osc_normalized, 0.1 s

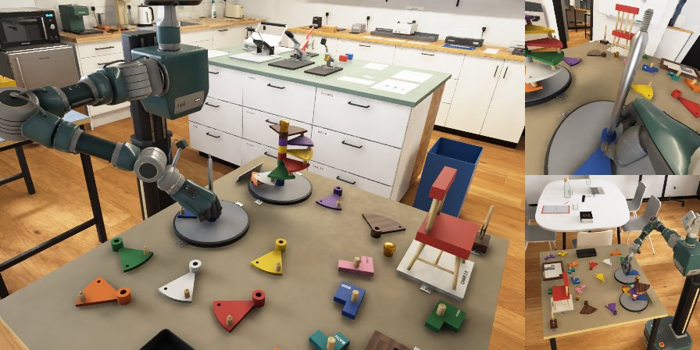R 416 -218 37, -7 43 -90, 99 16 0, 11, tips 16 28 124, 16 64 125, 6 45 62, -10 43 56, -22 42 51. Base. Camera 1015 -834 623, -50 72 -48, 81 59 4

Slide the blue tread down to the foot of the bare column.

[-0.003, 0.001, 0.006, 0.000, 0.000, 0.000, 0.74, 0.000, -0.010, 0.001, 0.000, 0.008, 0.001, 0.000, 0.000, 0.000, 0.000, 0.000, 0.000, 0.000, 0.000, 0.000, 0.000, 0.000, 0.000]
